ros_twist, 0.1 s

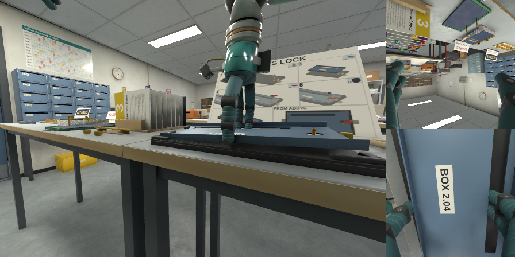R 425 136 33, 1 4 -100, 100 9 1, 99, tips 0 -59 146, 12 57 147, -12 57 147. L 207 578 335, 65 58 -50, -63 78 8, 126, tips 0 75 145, 12 -74 147, -12 -74 147. Base. Camera 166 54 60, 81 58 -9, 58 -81 0

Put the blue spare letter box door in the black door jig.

right_twist: {linear: {x: -0.004, y: 0.009, z: -0.009}, angular: {x: 0.00, y: 0.00, z: 0.00}}
right_gripper: {position: 0.084}
right_thumb: {thumb_x: 0.000, thumb_y: 0.000, thumb_z: 0.000}
right_index: {index_x: 0.000, index_y: 0.000, index_z: 0.000}
right_middle: {middle_x: 0.000, middle_y: 0.000, middle_z: 0.000}
left_twist: {linear: {x: 0.000, y: 0.000, z: 0.000}, angular: {x: 0.00, y: 0.00, z: 0.00}}
left_gripper: {position: 0.126}
left_thumb: {thumb_x: 0.000, thumb_y: 0.000, thumb_z: 0.000}
left_index: {index_x: 0.000, index_y: 0.000, index_z: 0.000}
left_middle: {middle_x: 0.000, middle_y: 0.000, middle_z: 0.000}
cmd_vel: {linear: {x: 0.000, y: 0.000}, angular: {z: 0.00}}
